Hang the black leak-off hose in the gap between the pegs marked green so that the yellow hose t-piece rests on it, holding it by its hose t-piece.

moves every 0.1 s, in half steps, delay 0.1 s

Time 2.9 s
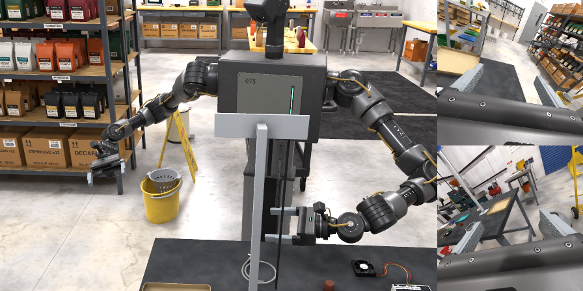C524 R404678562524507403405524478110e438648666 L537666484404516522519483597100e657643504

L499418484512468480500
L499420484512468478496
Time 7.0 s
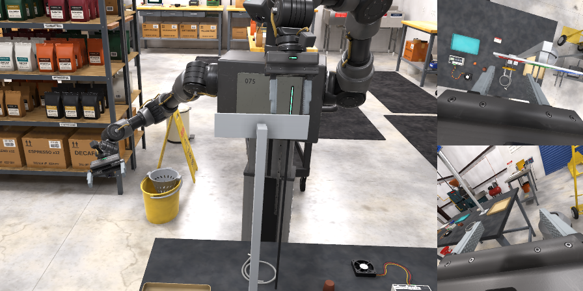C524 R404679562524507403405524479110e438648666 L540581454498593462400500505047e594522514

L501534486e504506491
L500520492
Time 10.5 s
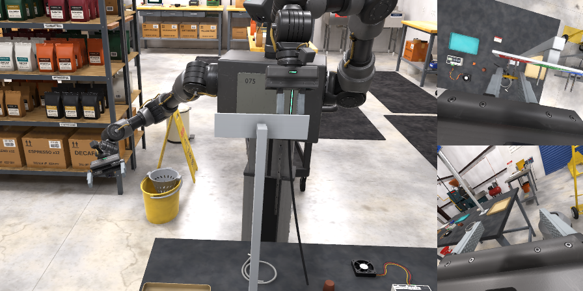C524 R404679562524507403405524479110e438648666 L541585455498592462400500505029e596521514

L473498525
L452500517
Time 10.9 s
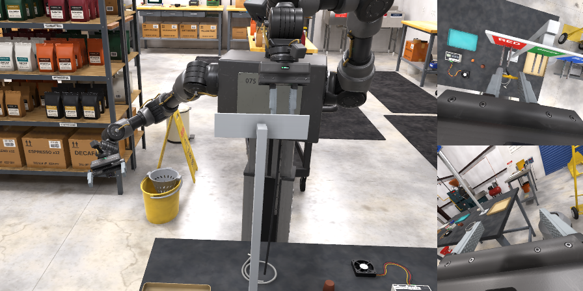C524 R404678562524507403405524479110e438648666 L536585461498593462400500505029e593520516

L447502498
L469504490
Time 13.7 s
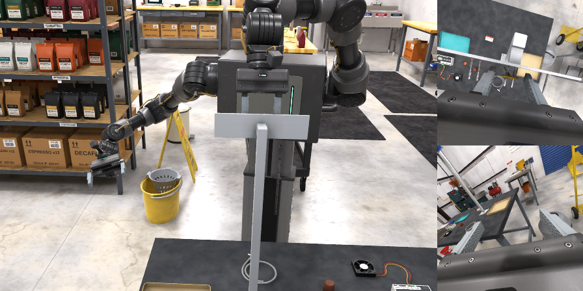C524 R404679562524507403405524479110e438648666 L524586453498593462400500505058e577526516

L503444527
L503426535500500500526
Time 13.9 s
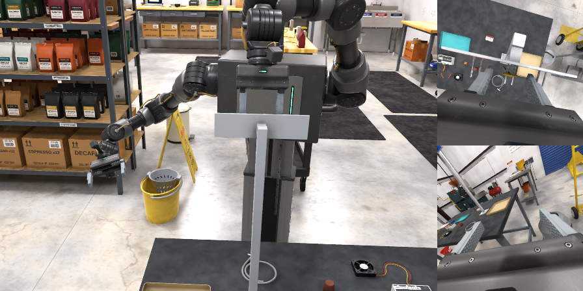C524 R404679562524507403405524479110e438648666 L524584453498593462400500505072e577525517

L502418543
L501422545500500500518e484470562
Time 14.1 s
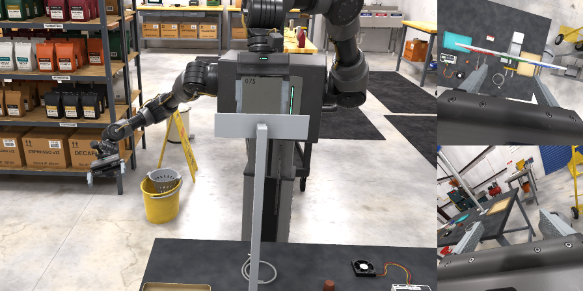C524 R404679562524507403405524479110e438648666 L525577457498593462400500505092e576522521

L503438539e489472557
L503458529e494480544
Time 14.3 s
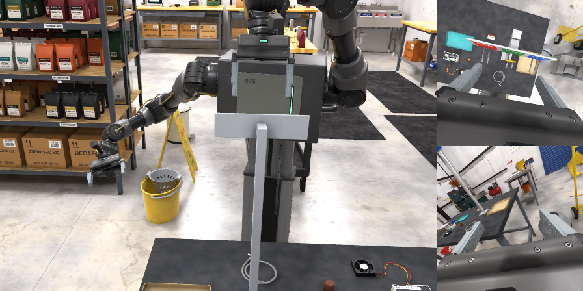C524 R404679562524507403405524479110e438648666 L525568462498593462400500505110e575519527

L503480515e497490524
Le498498508
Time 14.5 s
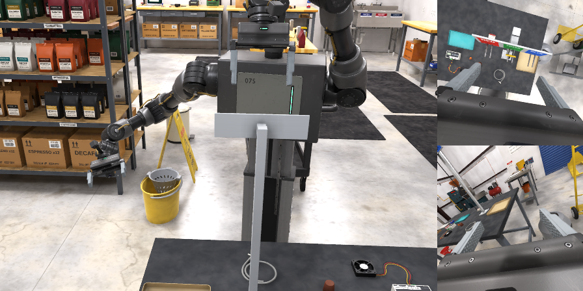C524 R404679562524507403405524479110e438648666 L525563465498592462400500505110e574517532

hold
hold
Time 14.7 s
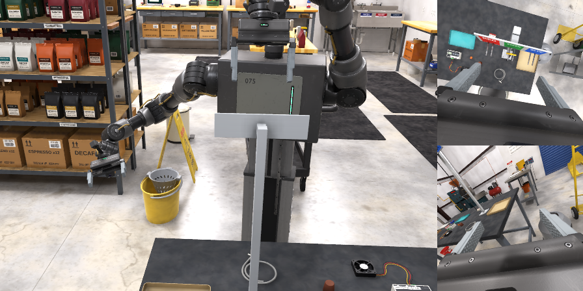C524 R404679562524507403405524479110e438648666 L525563466498593462400500505110e574517533

hold
hold
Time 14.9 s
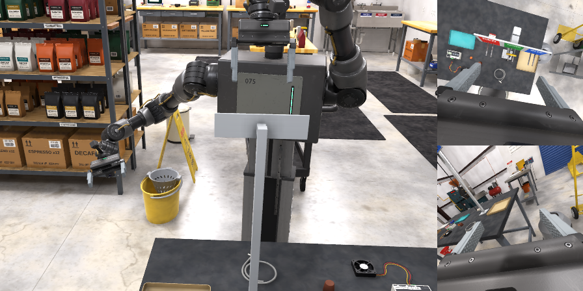C524 R404679562524507403405524479110e438648666 L525563465498593462400500505110e574517533

hold
hold
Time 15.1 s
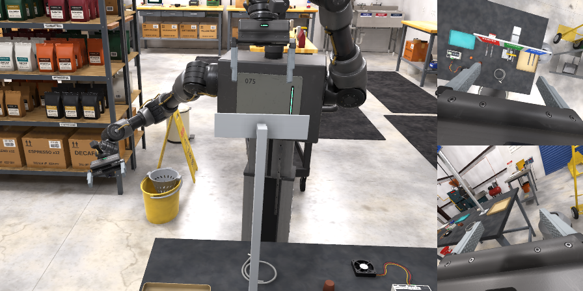C524 R404679562524507403405524479110e438648666 L525563466498593462400500505110e574517533

L500500498
hold
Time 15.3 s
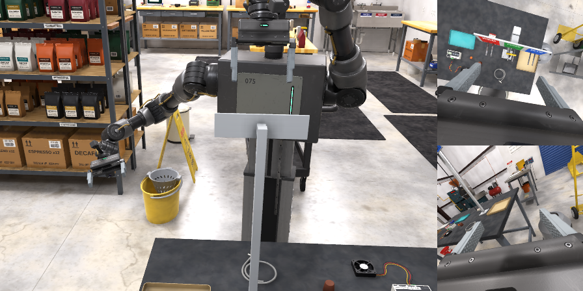C524 R404679562524507403405524479110e438648666 L525563466498593462400500505110e574517533

hold
hold
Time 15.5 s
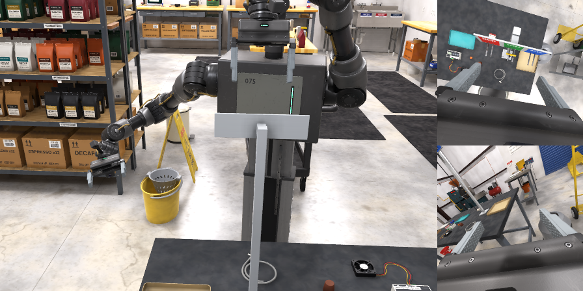C524 R404679562524507403405524479110e438648666 L525563465498593462400500505110e574517533

hold
hold
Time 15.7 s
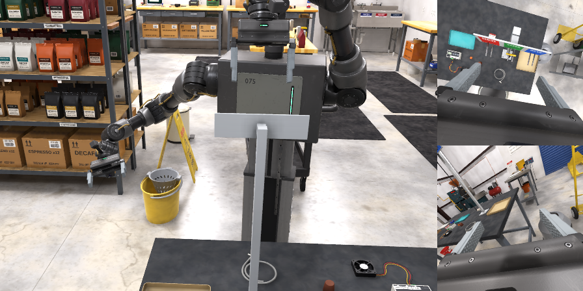C524 R404679562524507403405524479110e438648666 L525563465498593462400500505110e574517533

hold
hold
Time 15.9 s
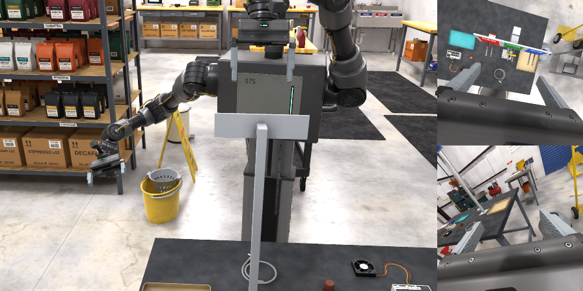C524 R404679562524507403405524479110e438648666 L525563465498593462400500505110e574517533

hold
hold
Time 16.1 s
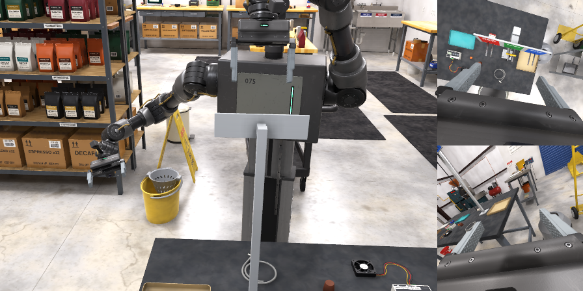C524 R404679562524507403405524479110e438648666 L525563465498593462400500505110e574517533

done
